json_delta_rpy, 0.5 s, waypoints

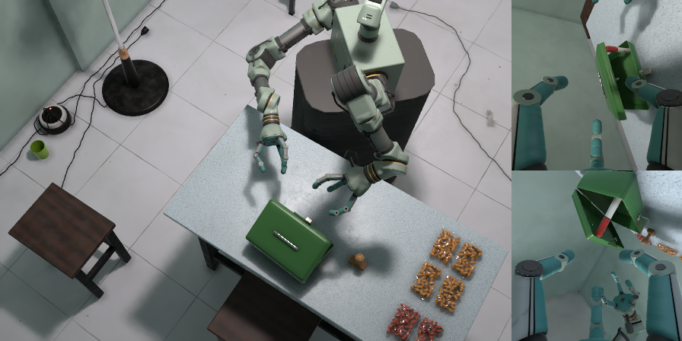R 410 337 887, 9 99 -13, -100 10 1, 75, tips 0 -45 147, 39 23 146, -39 22 147. L 288 507 975, 81 2 -58, -45 -61 -66, 95, tips 0 56 146, 48 -28 147, -48 -28 146. Camera 627 1182 2678, -7 -43 -90, -98 20 -2

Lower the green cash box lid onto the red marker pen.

{"right": {"position": {"x": -0.4, "y": -4.4, "z": 12.7}, "rotation": {"roll": 0.1, "pitch": 0.0, "yaw": 0.1}, "grip": 0.53, "thumb": {"thumb_x": 0.0, "thumb_y": 0.2, "thumb_z": 0.0}, "index": {"index_x": -0.6, "index_y": -0.2, "index_z": 0.0}, "middle": {"middle_x": 0.1, "middle_y": 0.3, "middle_z": -0.1}}, "left": {"position": {"x": 0.1, "y": -0.1, "z": -0.2}, "thumb": {"thumb_x": 0.0, "thumb_y": 0.3, "thumb_z": 0.0}, "index": {"index_x": -0.3, "index_y": 0.3, "index_z": 0.0}, "middle": {"middle_x": 0.2, "middle_y": 0.3, "middle_z": 0.0}}}
